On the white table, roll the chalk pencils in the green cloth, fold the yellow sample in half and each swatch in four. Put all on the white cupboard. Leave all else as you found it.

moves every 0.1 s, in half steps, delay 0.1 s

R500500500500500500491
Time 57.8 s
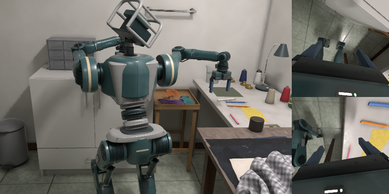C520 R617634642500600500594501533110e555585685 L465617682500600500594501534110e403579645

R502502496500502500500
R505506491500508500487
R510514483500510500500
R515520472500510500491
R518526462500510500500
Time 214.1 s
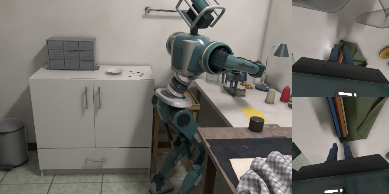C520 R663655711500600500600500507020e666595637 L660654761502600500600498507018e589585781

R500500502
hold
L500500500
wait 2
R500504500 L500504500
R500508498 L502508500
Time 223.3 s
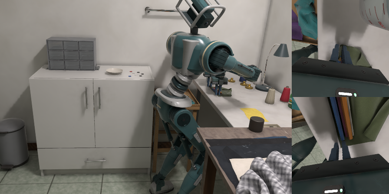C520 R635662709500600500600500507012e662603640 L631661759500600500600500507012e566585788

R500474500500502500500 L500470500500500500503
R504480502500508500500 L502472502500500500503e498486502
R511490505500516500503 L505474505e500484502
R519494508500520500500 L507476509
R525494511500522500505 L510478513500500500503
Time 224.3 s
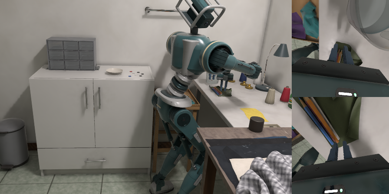C520 R647656714500600499598500479017e663598641 L635648764500600500600500507022e566580788

R540498515502522498504 L505494507
R536498514502522500500 L502496504
R530498513500520500505
R521498510500520500500
R513498507500518500500
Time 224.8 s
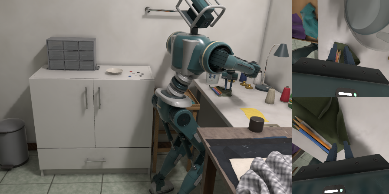C520 R656655717500600499592500460022e662597643 L636646765500600500600500507022e567580788

R506500501500512500500
hold
hold
hold
R498504500500502500500
R494508499500504500497
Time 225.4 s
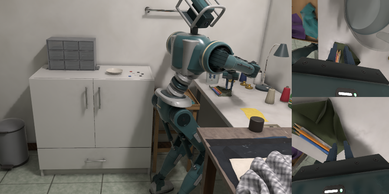C520 R658655718500600499588500453022e662598644 L636646765500600500600500507022e567580788

R492510497500506500500
R489512495500506500500
R492516497500506500500
R494516497500506500500
R496514498
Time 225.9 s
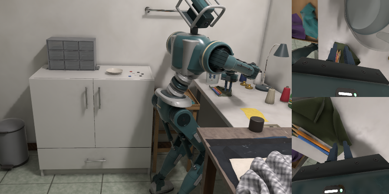C520 R656659717500600499585500448019e661600643 L636646765500600500600500507022e567580788

R500514500
R500514500
R500516500
R500514500
R500512500
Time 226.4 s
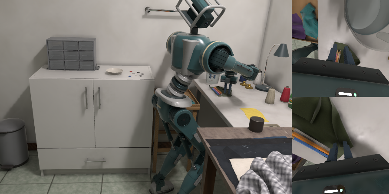C520 R655663717500600499585500447019e660602643 L636646765500600500600500507022e567580788

R500508500
R500506500
hold
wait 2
R500500500500500500493
hold
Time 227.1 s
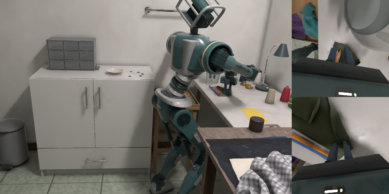C520 R655664717500600499585500447019e660603643 L636646765500600500600500507022e567580788

hold
hold
R500500500500500500496
hold
R500500500500500500497
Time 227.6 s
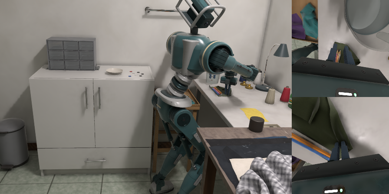C520 R655664717500600499585500447006e660603643 L636646765500600500600500507022e567580788

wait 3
R500502500500500500497
hold
hold
R502496500500496500500
R502492498500492500500e506488499 L498500498
R504486498500492500500 L497500494
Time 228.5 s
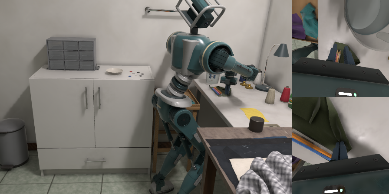C520 R655664717500600499586500448002e660603643 L636646765500600500600500507022e567580788

R506482497500492500500 L497500492
R508480497500490500500 L495502491
R509482495500490500500 L495500491
R511484495500486504500 L495500491
R515488494501480508500 L495500489
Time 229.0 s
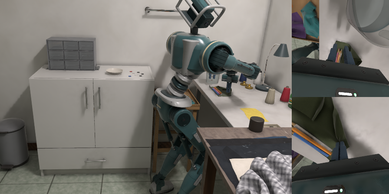C520 R657659716500600500590500456002e662599642 L635647763500600500600500507022e566580788

R521490493501478510500 L496500486
R525490493499476510500 L496500484
R527490493499476508500 L498500480
R525494493501478508500 L497502474
R525502493501480508500 L498504464
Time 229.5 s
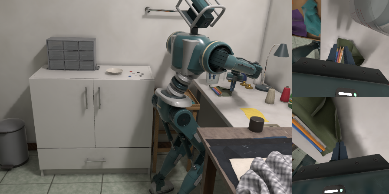C520 R663656714492600499597507476002e664597640 L634646759500600500600500507022e567580788

R525508493501482510500 L499504456
R521512493503484510500 L498506448
R521516491503484508500 L499508442
R519516494503484508500 L500508436
R516516498501484510500 L500508432
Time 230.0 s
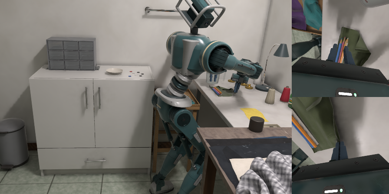C520 R669659712484599499598516493002e664598639 L634648746500600501600500507022e573582787

R512514499501488508500 L500508430e547508486
R510510499501492506500 L500510432e548508484
R508508499502494504500 L500508432e548510482
R508508501502494504500 L500508436498500500500
R506508499500494504500 L501508439
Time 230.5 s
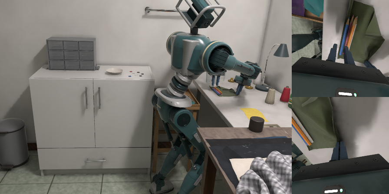C520 R673662711477597498597523503002e662599642 L634650727500600501600500507022e586585783

R504506500500496504500 L500508446
R502502500500498502500 L501506454
L501506462500500500497
L501504472500500500497
L500502482
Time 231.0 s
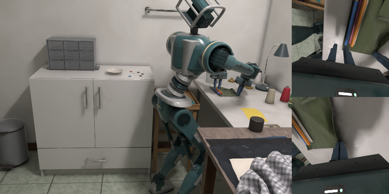C520 R674663711475597498597525507002e661599643 L634652713500600500600500507019e596588777

hold
hold
hold
L506510497
L513520492
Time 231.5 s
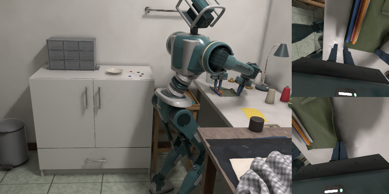C520 R674663711475597498597525507002e661599643 L634653711500600500600500507019e598589776

L515526490
L513528490
L507524495
L504520498
L500516500
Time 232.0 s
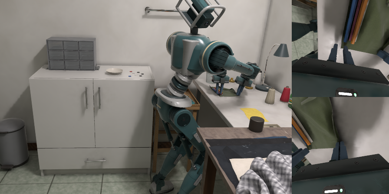C520 R674663711475597498597525506002e661599643 L637659709500600500600500507019e601592773

L500514500
L500510500
L500508500
hold
hold
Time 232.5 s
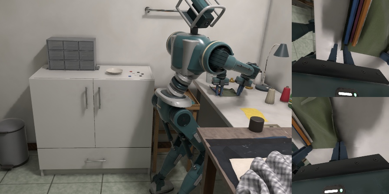C520 R674663711475597498597525506002e661599643 L637663709500600500600500507019e601594772

hold
L500500500500500500495
hold
hold
hold
L500500500500500500494
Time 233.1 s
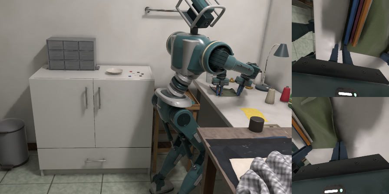C520 R674663711475597498597525506002e661599643 L637663709500600500600500507014e601594772

hold
L500500500500500500497
hold
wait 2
L498502500500500500497
hold
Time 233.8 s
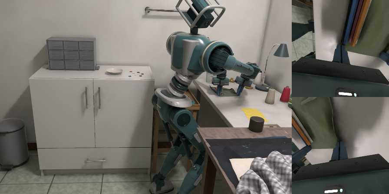C520 R674663711475597498596525507002e661599643 L637663709500600500600500507002e601594772

hold
L496498500
R504500500 L494494499
L494490499
R506500501 L492488499
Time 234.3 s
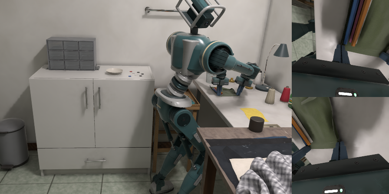C520 R674663711474597498596526507002e661599643 L637662709501600500600499507002e600594773

R508500501 L490492499
R510498501 L488496499
R512498499 L488498499
R514500498 L486498498
L486498498
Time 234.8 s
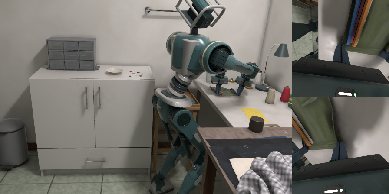C520 R674663711474596498596526507002e661599644 L636660709502600501600498508002e599593773

R504500502 L496498498
hold
L500500500
hold
hold
R501500494500500498500 L502500496
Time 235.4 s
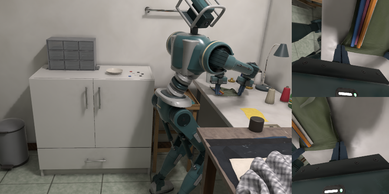C520 R676663711475597498597525507002e661598645 L634660709500600500600500507001e599593774

R503500488502500496500 L503500490
R504500479501500494500 L504500479
R507500473499500494500 L505500471
R508500465499500494500 L508500463
R509500457501500494500e524498449 L509500457e539504469
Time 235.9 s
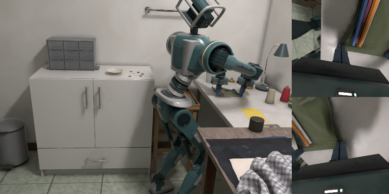C520 R677663706480598498598521506002e664599638 L635660704501600500600499507001e602594771

R510500450501498494500 L508500451
R510500448500498496500 L510500448
R510502446500500496500 L510500446
R511500444499500494500 L511500444
R511500444501500494500 L509502444
